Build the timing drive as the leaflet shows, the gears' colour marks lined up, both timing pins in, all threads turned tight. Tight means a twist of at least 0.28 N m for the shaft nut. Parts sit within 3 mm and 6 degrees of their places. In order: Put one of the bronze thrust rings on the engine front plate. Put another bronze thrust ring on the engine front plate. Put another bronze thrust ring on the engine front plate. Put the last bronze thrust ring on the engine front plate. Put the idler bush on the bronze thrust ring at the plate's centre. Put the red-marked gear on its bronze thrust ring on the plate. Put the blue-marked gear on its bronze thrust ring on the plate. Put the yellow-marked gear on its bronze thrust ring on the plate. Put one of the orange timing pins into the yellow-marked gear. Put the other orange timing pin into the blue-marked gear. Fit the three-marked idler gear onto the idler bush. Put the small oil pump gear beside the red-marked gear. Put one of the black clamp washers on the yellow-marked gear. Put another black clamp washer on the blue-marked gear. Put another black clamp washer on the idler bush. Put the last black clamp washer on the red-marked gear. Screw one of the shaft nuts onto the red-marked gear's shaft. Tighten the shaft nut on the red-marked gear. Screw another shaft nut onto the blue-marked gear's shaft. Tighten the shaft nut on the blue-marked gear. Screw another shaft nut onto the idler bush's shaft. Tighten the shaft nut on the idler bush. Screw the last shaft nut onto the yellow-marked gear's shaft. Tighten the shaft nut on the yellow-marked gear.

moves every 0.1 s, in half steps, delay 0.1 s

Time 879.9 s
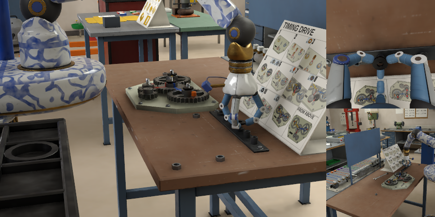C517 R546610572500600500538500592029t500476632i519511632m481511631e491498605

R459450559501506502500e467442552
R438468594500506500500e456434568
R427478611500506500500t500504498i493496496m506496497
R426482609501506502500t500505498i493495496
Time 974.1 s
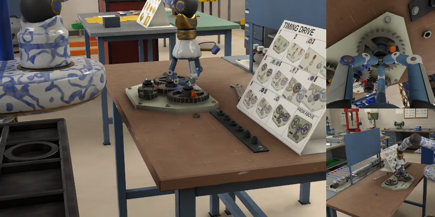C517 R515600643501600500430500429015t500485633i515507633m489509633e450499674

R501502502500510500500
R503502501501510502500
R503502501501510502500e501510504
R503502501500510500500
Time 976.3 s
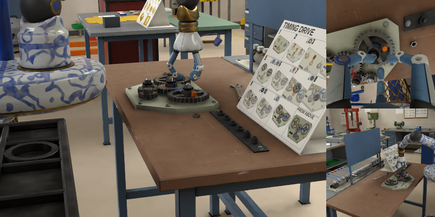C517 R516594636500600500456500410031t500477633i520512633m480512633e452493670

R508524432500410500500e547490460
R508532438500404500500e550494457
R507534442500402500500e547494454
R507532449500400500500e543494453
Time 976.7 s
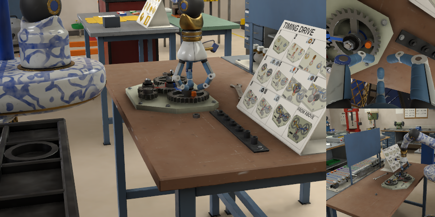C517 R518599622500600500521500402031t500477633i520512633m480512633e462490661

R506528456499400498500e536494458
R506526462499400498500
R504522469500404500500
R503518473500410500500
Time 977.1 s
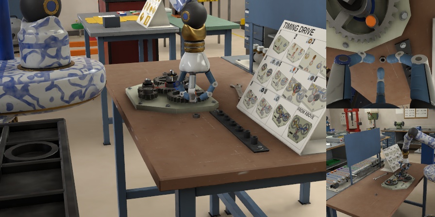C517 R519605613500600500580500440031t500477633i520512633m480512633e470489652

R503514478499418498500e517494469
R502512482499426498500
R500508489500434500500
R500504494500450500500
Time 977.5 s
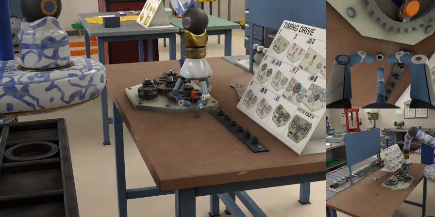C517 R519608609500600500600500494031t500477633i520512633m480512633e474487644

R499502498500474500500
R500500500
hold
hold
hold
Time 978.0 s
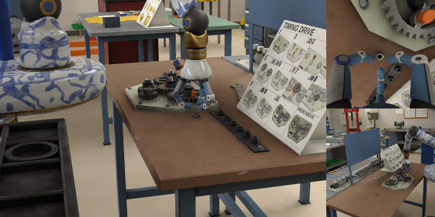C517 R519609609500600500599500511031t500477633i520512633m480512633e475486641

R500512500498490501500
R500524500498480501500
R500530500500478500500
R500530500500480500500t500503500i497498500m503498500
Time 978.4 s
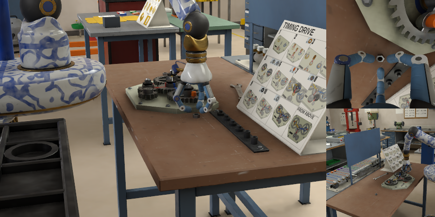C517 R519612609500600500598500520031t500477633i520512633m480512633e476488641

R499524498500488500500t500506500i496497500m505497500
R500514500i496497500
R500506500t500504500i495497500m505497500
Rt500503500i496497500m504497500
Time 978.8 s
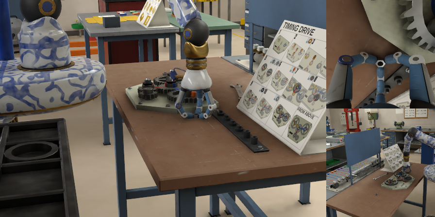C517 R519616609500600500596500527021t500482633i516509633m484509633e479490639

Rt500503500i496498500m504497500
Rt500499499i499499499m501499499
Rt500502498i495498497m504498497
Rt500504496i492496494m508496494
Rt500506497i492496495
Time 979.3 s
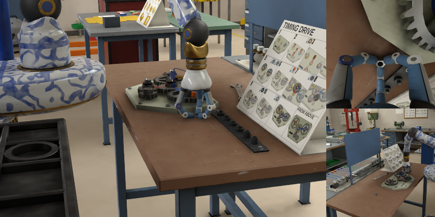C517 R519616609500600500596500527016t500483632i514508632m486508632e479490639

hold
R500498500
R500484500500494500500
R499466504500486500500m507496496e482478509
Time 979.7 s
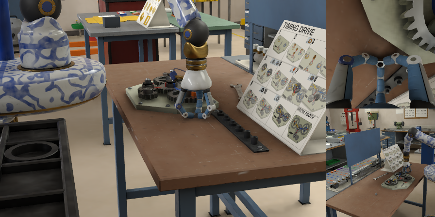C517 R519616609500600500596500527014t500484631i513507631m487507631e479490639

R493444522500468500500
R487428543500448500500
R478420571500432500500
R473422592500424500500
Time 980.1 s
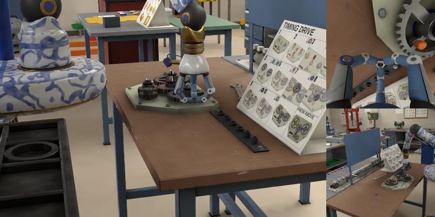C517 R518604615500600500585500553014t500484632i513507631m487507631e472482641

R469432611499414503500e423448527
R465448618499408503500e429462527
R466468625499404503500e442476523
R466484625501404502500e458486519
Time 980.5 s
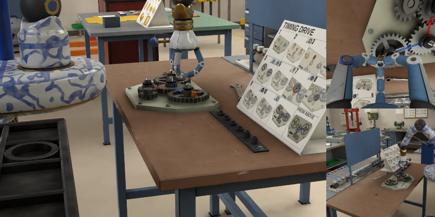C517 R511591638500600499537500593014t500484632i513507631m487507631e456470646

R468496615501406502500e472494518
R471504599501410502500e484500516
R476516576500416500500e498508511
R484524557502422499500e507510508
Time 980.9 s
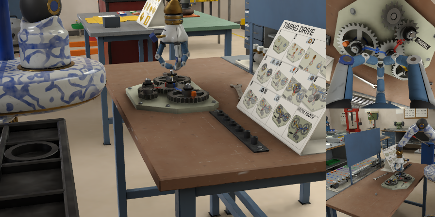C517 R504590661500600499470501595014t500484632i513507631m487507631e449469650

R490522537503434501500
R495514523503448501500
R497506510502470499500
R499502503500488500500
